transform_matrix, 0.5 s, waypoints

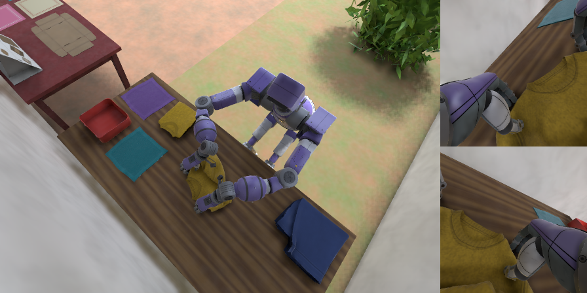R 648 -167 16, 0 1 -100, 87 -49 0, 36, tips 14 22 125, 21 73 125, 4 73 125, -12 74 121. L 732 17 16, 0 0 -100, -89 45 0, 37, tips 15 -21 124, 21 -73 125, 4 -73 125, -12 -73 122. Base. Camera 903 194 1196, -36 -26 -89, -68 73 6
right matrix: 0.486 0.874 0.002 0.648 0.874 -0.486 0.006 -0.167 0.006 -0.001 -1.000 0.016; gripper: 0.036; thumb: 0.014 0.022 0.125; index: 0.021 0.073 0.125; middle: 0.004 0.073 0.125; ring: -0.012 0.074 0.121
left matrix: -0.455 -0.891 -0.001 0.732 -0.891 0.455 -0.002 0.017 0.002 0.000 -1.000 0.016; gripper: 0.037; thumb: 0.015 -0.021 0.124; index: 0.021 -0.073 0.125; middle: 0.004 -0.073 0.125; ring: -0.012 -0.073 0.122
base: 0.000 0.000 0.000

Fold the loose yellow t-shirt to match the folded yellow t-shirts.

right matrix: 0.486 0.874 0.001 0.645 0.874 -0.486 0.001 -0.165 0.002 0.000 -1.000 0.011; gripper: 0.023; thumb: 0.015 0.029 0.125; index: 0.021 0.066 0.125; middle: 0.004 0.064 0.125; ring: -0.012 0.066 0.121
left matrix: -0.455 -0.891 0.000 0.731 -0.891 0.455 -0.002 0.019 0.002 -0.001 -1.000 0.012; gripper: 0.023; thumb: 0.015 -0.028 0.125; index: 0.021 -0.066 0.125; middle: 0.004 -0.064 0.125; ring: -0.012 -0.064 0.122
